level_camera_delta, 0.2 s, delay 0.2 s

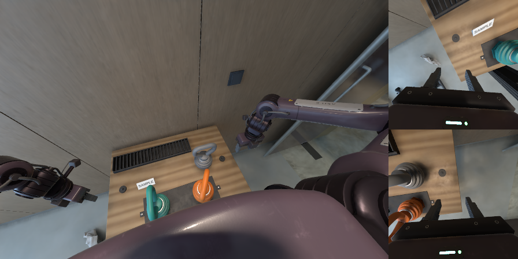R 256 595 327, 0 100 0, 97 0 24, 60. L -442 591 101, 0 100 0, 98 0 -21, 60. Base. Camera 819, 0 80 60, 100 0 0

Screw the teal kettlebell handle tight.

R499500500 L500500500500500500500 B500500500
